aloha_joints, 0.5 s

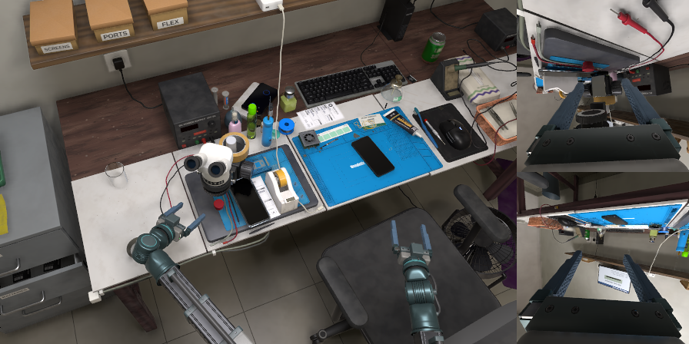R joints -18 3 23 -24 -17 24, 681 4 999, 95 18 -27, -19 98 0, 80. L joints 63 98 98 58 -75 -81, 525 668 942, 85 -14 -51, 16 99 0, 74. Torso joints 574. Camera -30 289 2191, 52 15 -84, 33 -94 3
[1.098, 0.098, 0.098, 1.020, -1.303, -1.414, 0.93, -0.310, 0.003, 0.023, -0.411, -0.294, 0.424, 1.00, 0.574]

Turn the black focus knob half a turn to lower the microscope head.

[1.076, 0.087, 0.087, 1.009, -1.240, -1.372, 0.93, -0.310, 0.003, 0.023, -0.411, -0.294, 0.424, 1.00, 0.573]
